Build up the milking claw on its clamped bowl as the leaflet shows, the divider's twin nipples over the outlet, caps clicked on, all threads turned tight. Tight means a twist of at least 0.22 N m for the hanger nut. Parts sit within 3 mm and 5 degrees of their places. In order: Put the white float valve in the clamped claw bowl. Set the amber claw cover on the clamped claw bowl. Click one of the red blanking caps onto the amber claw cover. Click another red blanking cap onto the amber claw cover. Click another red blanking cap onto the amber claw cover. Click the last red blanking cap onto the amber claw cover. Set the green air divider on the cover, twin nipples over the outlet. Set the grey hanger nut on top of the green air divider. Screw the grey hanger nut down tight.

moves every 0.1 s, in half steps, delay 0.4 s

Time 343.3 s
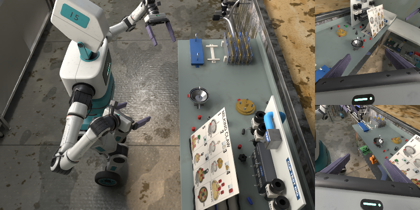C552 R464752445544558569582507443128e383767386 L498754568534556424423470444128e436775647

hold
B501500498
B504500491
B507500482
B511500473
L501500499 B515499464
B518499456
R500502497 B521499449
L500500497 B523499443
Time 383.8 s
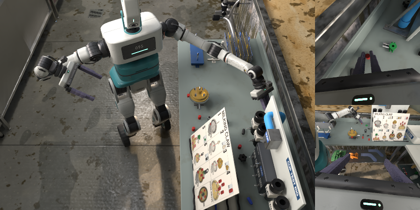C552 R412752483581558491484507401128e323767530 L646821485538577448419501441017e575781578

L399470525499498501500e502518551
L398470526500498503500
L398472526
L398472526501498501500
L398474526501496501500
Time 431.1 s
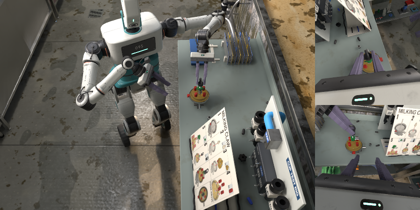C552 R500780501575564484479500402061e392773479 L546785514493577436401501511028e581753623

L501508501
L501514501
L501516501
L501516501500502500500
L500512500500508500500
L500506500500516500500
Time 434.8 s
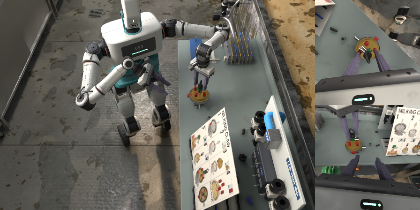C552 R500780501575564484479500402061e392772479 L546793516500600500423501563052e580747580

L500500500499402501500
L500500500499402501500
L500500500500402500500
L500500500500402500500
L500500500500402500500
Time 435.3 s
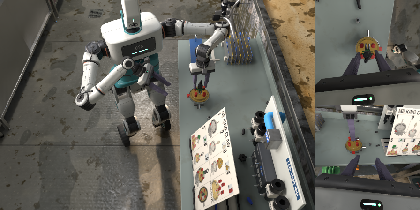C552 R500780501575564484479500402061e392772479 L546793516501600500403500476052e580744581

L500500500500400500500e500488506
L500500500500402500500
L500500500499402501500
L500500500499402501500
L501500501500406500467
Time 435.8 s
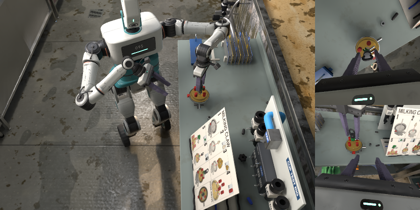C552 R500780501575564484479500402061e392772479 L546793516500600499462500408052e580743581

L500500500500428500500
L500500500500454500500
L500500500501478501500
hold
L500500500500498500500
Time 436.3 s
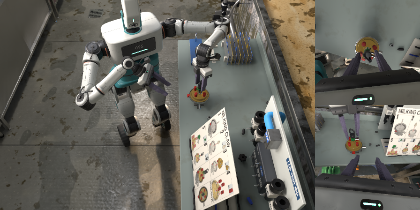C552 R501780501575564484479500402061e392772479 L547793516501600499551499414052e580741582

hold
hold
hold
L500500500500546500500
L500500500500590500500e500500500
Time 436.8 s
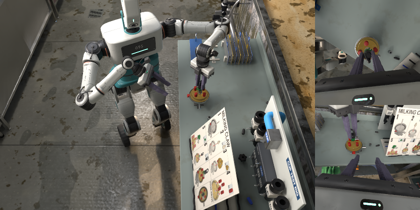C552 R501780501575564484479500402061e392772479 L547793516500600500569499427028e580741582

L500500500500604500500
L500500500500606500500
L500500500500606500500
L500500500499606499500
L500500500500606497500
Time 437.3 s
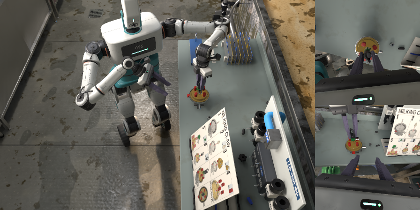C552 R501780501575564484479500402061e392772479 L547793516500600500532500405028e580741582

L500500500501606499500e500498500
L500500500500606500500
L500500500501606499500
L500500500501606499500
L500500500500606500500
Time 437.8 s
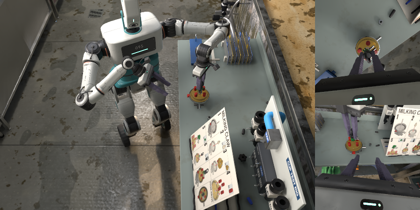C552 R501780501575564484479500402061e392772479 L547793516500600499445500417028e580743581

L500500500500606497500
L500500500500606497500
L500500500501606499500
L500498500501606499500e500498500
L500498500499606499500
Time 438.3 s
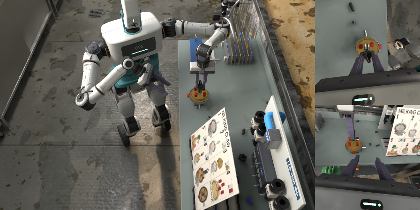C552 R500780501575564484479500402061e392772479 L546794516500600499401500512028e581745581

L500498500499604499500
L500498500500604497500
L500498500500606497500
L500498500499606499500
L500498500500606500500e500500500
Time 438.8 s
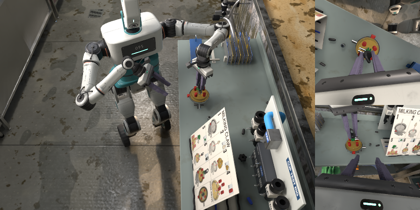C552 R501780501575564484479500402061e392772479 L546794516500600500458500591028e581746581

L500498500500606500500
L500498500499606499500e500492503
L500498500499606499500e500486506
L500498500500606500500
L500498500501606499500
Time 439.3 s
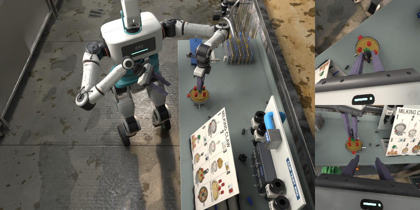C552 R501780501575564484479500402061e392772479 L546794516500600500554500584028e580747580

L500498500500600497524
L500498500500576500500e500500500
L500498500500548500500
L500498500500524497500
hold
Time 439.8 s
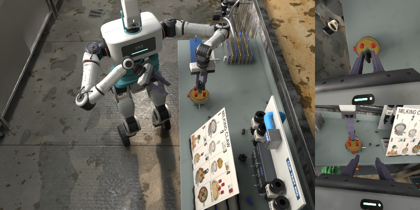C552 R501780501575564484479500402061e392772479 L546794516500600499600500500028e581747581

hold
hold
hold
hold
L500500500500456500500
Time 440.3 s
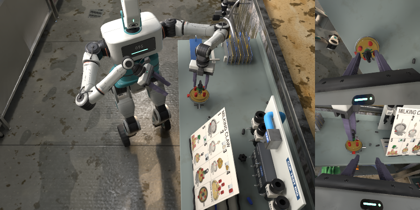C552 R501780501575564484479500402061e392772479 L546793516501600499595499469052e580747580

L500500500499410501500
L500500500499396501500e500494503
L500500500500396503500
L500500500500394503500
L500500500500394500500
L500500500500396500500e499486501
L500500500500396500500
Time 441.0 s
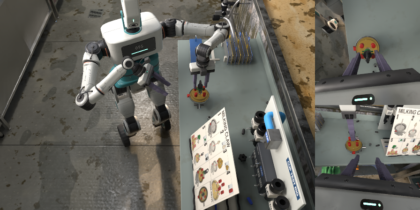C552 R501780501575564484479500402061e392772479 L546793516501600499598500521052e581746581

L500498500499394501500
L500500500499394501500
L500500500499394501500
L500500500500396500500
L500500500500396500500e499488501
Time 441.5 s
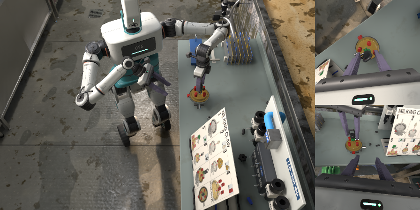C552 R500780501575564484479500402061e392772479 L546793516501600500535500594052e580744581

L500500500499394501500
L500500500499394501500
L500500500499396501500
L500500500500396500500
L500500500500394500500
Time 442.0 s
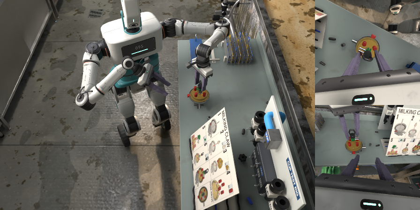C552 R501780501575564484479500402061e392772479 L546794516501600500439501580052e580743581

L500500500499394501500e499492501
L500500500499400501467
L500500500500424500500
L500500500500452500500
L500500500500478500500
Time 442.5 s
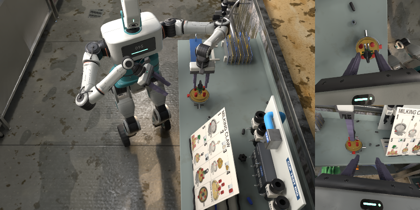C552 R500780501575564484479500402061e392772479 L547793516501600499400501491052e580742582

L500500500500494500500
hold
hold
hold
hold
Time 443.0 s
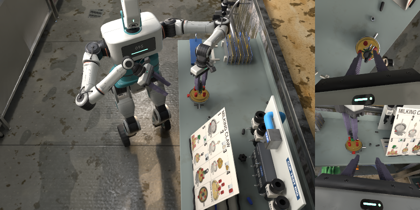C552 R500780501575564484479500402061e392772479 L546794516501600499423500436031e580741582

L500500500500544500500
L500500500500590500500e500500500
L500498500500604500500
L500498500500604500500
L500498500501606499500
L500498500501606499500
L500498500501606499500
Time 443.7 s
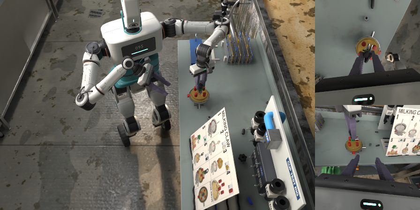C552 R501780501575564484479500402061e392772479 L546794516500600499407500465029e580741582

L500498500499604499500e500502500
L500498500499604499500
L500498500500606497500
L500498500500606497500
L500498500499606499500e500502500
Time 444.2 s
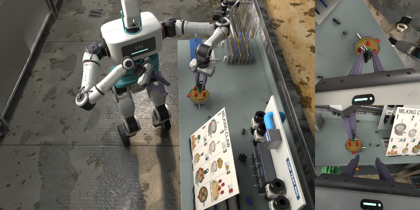C552 R501780501575564484479500402061e392772479 L546794516500600500414500551029e580743582

L500498500500606500500
L500498500500606500500
L500498500499604499500
L500498500499604499500e499496499
L500498500501606499500
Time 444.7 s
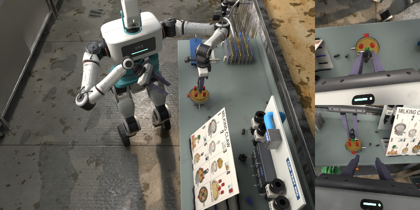C552 R501780501575564484479500402061e392772479 L546794516500600500507500600029e581745581

L500498500501606499500
L500498500500606500500
L500498500499600499523
L500498500499576499500
L500498500501548499500
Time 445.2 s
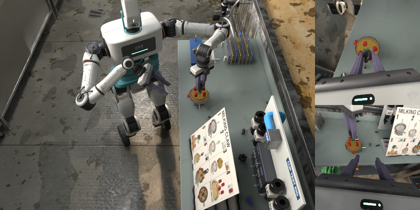C552 R501780501575564484479500402061e392772479 L546794516500600500588500548029e580745581

L500500500501524499500
hold
hold
hold
hold
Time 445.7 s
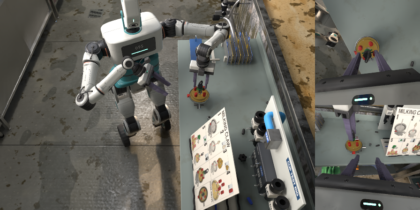C552 R501780501575564484479500402061e392772479 L546793516500600499596500472052e580747580

hold
L500500500500454500500
L500500500500410500500e500490503
L500500500499396501500
L500500500499394501500
L500500500500394500500
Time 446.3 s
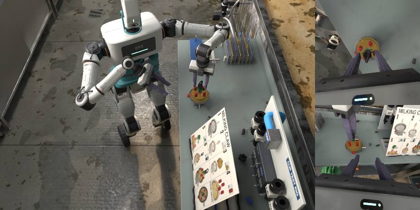C552 R501780501575564484479500402061e392772479 L546794516501600500596499473052e580747580

L500500500500394500500
L500500500499394501500e500490506
L499500501499394501500
L499498501499394501500
L500500500500394503500
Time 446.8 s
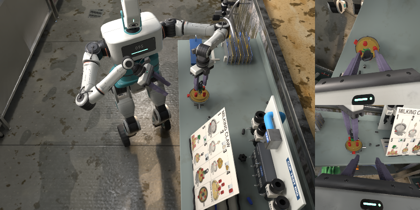C552 R501780501575564484479500402061e392772479 L546794516501600499575500566052e580746581

L501500499500394503500
L500500500500394500500
L500500500500396500500e499488501
L500500500500396500500
L500500500499394501500
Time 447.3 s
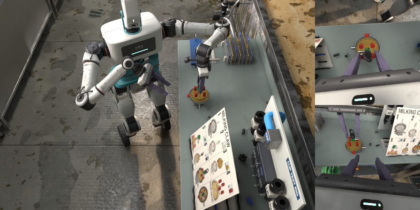C552 R500780501575564484479500402061e392772479 L546793516500600500483500599052e580744581

L500500500499394501500
L500500500500394500500
L500500500500394500500e499488501
L500500500500394500500
L500500500500394500500
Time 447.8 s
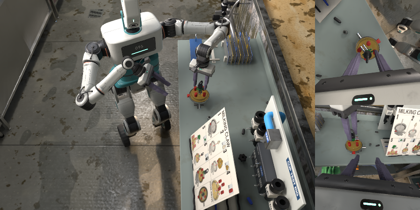C552 R501780501575564484479500402061e392772479 L546794516500600499408500539052e580742582

L500500500499394501500
L500498500499394501500
L500500500500394500500
L500500500500394500500e497486500
L500500500500394500500
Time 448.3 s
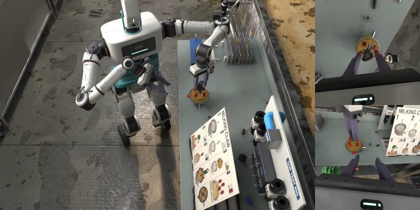C552 R501780501575564484479500402061e392772479 L546794516500600500418500443052e580741582

L500500500500396500500
L500500500499396501500
L500500500499398501467
L500500500500422500500
L500500500500452500500
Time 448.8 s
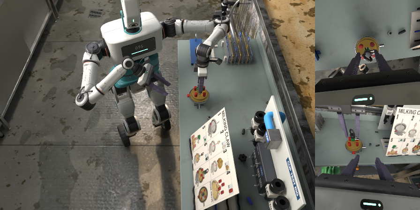C552 R500780501575564484479500402061e392772479 L546793516501600499505499400052e580738583

L500500500500478500500
hold
hold
hold
hold
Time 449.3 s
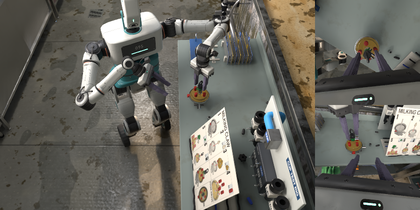C552 R500780501575564484479500402061e392772479 L546793516501600499569499427052e580738583

hold
L500500500500544500500e499496499
L500500500500590500500
L500500500500604500500
L500500500501606499500
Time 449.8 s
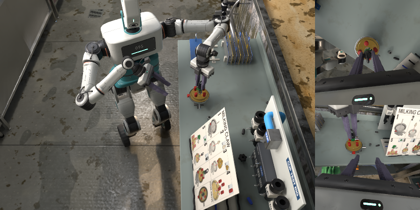C552 R501780501575564484479500402061e392772479 L547793516501600499569499428029e580738583

L500500500501606499500
L500500500501606499500
L500500500501606499500e498500496
L500500500501606499500
L500500500501606499500
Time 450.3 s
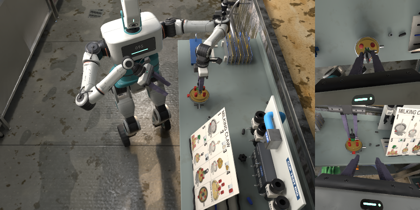C552 R501780501575564484479500402061e392772479 L547794516500600499493499400029e580739583

L500498500501606499500
L500498500501606499500
L500498500501606499500e500502497
L500498500500606497500
L500498500500606497500
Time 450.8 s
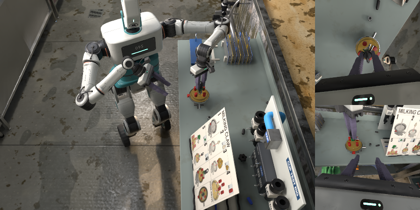C552 R501780501575564484479500402061e392772479 L546794516500600499412500453029e580741582

L500498500500606497500
L500498500499606499500
L500498500500606497500e500500500
L500498500500606497500
L500498500500606500500
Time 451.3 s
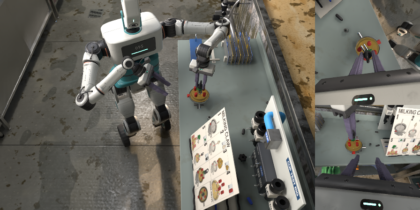C552 R501780501575564484479500402061e392772479 L546794516500600500413500550029e580743582

L500498500500606500500
L500498500499606499500e500500500
L500498500499606499500
L500498500500606500500
L500498500500606500500
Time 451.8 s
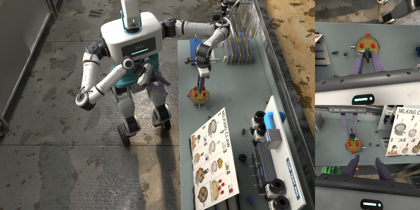C552 R501780501575564484479500402061e392772479 L546794516500600500496500600029e580744581

L500498500500606497500
L500498500500606497500
L500498500501606499500e500498500
L500498500501602499523
L500498500501576499500
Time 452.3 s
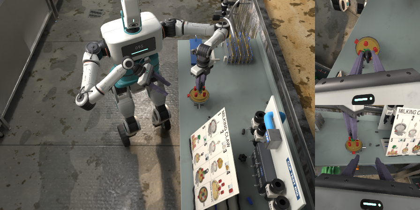C552 R501780501575564484479500402061e392772479 L546794516500600500582500557029e581746581

L500498500501548499500
L500498500499524499500
hold
hold
hold
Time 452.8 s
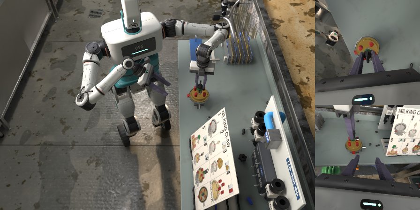C552 R501780501575564484479500402061e392772479 L546794516500600500597500475039e581747581

hold
L500500500
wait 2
L500500500500454500500
L500500500501410501500
L500500500501396501500
L500500500500394500500e500490503
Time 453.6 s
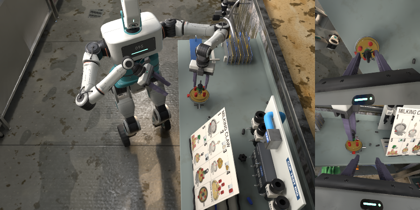C552 R501780501575564484479500402061e392772479 L546793516500600499595499469052e581747581

L500500500500394500500
L500498500499394501500
L500500500499392501500
L500500500500392500500
L500500500500394500500e500492503
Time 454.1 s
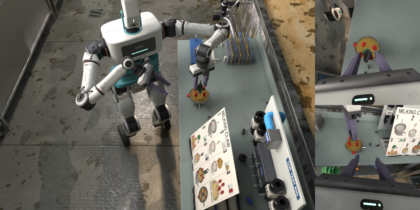C552 R501780501575564484479500402061e392772479 L546793516501600500587500550052e580746581

L500500500499394501500
L500500500499394501500
L500500500499394501500
L500500500500394500500e500492503
L500500500500394500500
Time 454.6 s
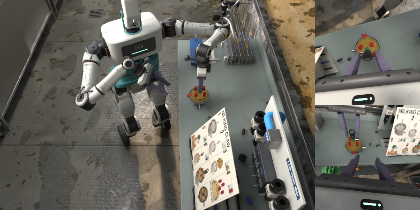C552 R500780501575564484479500402061e392772479 L547793516501600500503500600052e580744581

L500500500499394501500
L500500500499394501500e499492501
L500500500500394500500
L499500499500394500500
L500500500499392501500
